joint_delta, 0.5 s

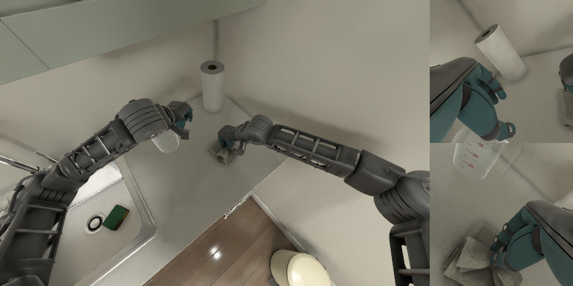R joints 85 29 -97 92 -102 44 -168, 568 9 965, 0 0 -100, 58 82 0, 0, tips 17 37 125, 24 51 125, 5 51 125, -13 47 122. L joints 56 44 -45 123 39 -91 51, 543 157 1114, 17 -2 -99, -98 8 -17, 40, tips 15 -19 125, 21 -74 125, 4 -74 125, -12 -75 121. Torso joints 455. Base. Head 8 58. Camera 228 10 1525, 53 7 -85, 14 -99 0

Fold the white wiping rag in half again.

R488476497468494488495500t501531485i495484492m500492496r500500500 L500500501500501501500500t500500500i500500500m500499499r500500500 B500500500
